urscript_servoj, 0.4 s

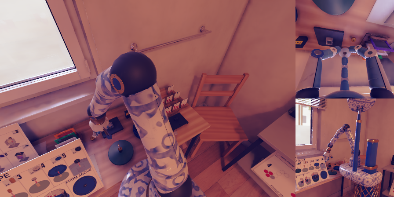R joints -4 24 17 124 -31 15 -25, 491 145 887, 32 10 -94, 26 95 19, 24, tips 0 -20 145, 18 10 146, -17 9 145. Torso joints 523. Base. Head -29 46. Camera 10 112 1549, 61 -34 -72, -49 -87 0
servoj([-0.0764, 0.4222, 0.2931, 2.1719, -0.5468, 0.2534, -0.4396])
rq_move(212)
set_thumb([0.000, -0.020, 0.145])
set_index([0.018, 0.010, 0.146])
set_middle([-0.017, 0.009, 0.145])
set_torso([0.523])
set_base([0.000, 0.000, 0.0000])
set_head([-0.5092, 0.8030])

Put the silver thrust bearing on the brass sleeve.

servoj([0.1278, 0.3199, 0.4540, 2.3296, -0.3974, 0.3773, -0.5784])
rq_move(239)
set_thumb([0.000, -0.001, 0.136])
set_index([-0.007, -0.004, 0.130])
set_middle([0.006, -0.003, 0.131])
set_base([0.000, 0.000, 0.0001])
